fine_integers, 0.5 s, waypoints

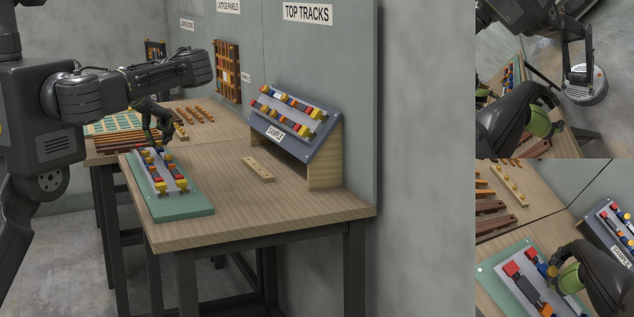R 479 12 67, -1 -1 -100, 95 -31 0, 21, tips 16 28 124, 24 64 125, 6 64 125, -10 43 56, -22 42 51. L 403 322 65, 0 0 -100, 66 75 0, 30, tips 15 -24 124, 24 -69 125, 6 -70 125, -10 -40 66, -21 -39 60. Base. Camera -781 -1276 516, 75 59 -28, 60 -80 -6
47872,1152,6659,25362,18497,-169,2090,1556,2808,12433,2403,6362,12518,604,6436,12503,-980,4270,5600,-2155,4151,5087,40305,32175,6544,-11056,-29395,14,3047,1520,-2401,12427,2395,-6911,12524,596,-6984,12545,-980,-4004,6609,-2112,-3873,5979,0,0,0

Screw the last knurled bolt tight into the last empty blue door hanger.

47848,1104,6617,13372,28478,-77,2932,1484,2454,12436,2401,6850,12520,603,6887,12509,-979,4116,6182,-2109,4002,5558,40330,32115,6543,-11057,-29389,5,3047,1532,-2392,12429,2392,-6895,12521,593,-6978,12542,-984,-4002,6596,-2085,-3867,5985,6,1,-3
